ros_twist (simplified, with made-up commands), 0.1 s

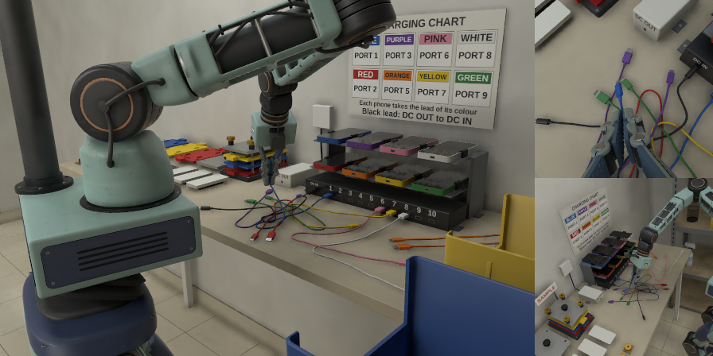R 435 288 86, 13 41 -90, 96 -29 0, 2. Base. Camera -117 -689 417, 47 84 -28, 87 -50 -3

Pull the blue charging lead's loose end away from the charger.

twist: {linear: {x: -0.141, y: 0.125, z: -0.068}, angular: {x: -0.12, y: 0.00, z: 0.81}}
gripper: {position: 0.000}
cmd_vel: {linear: {x: 0.000, y: 0.000}, angular: {z: 0.00}}
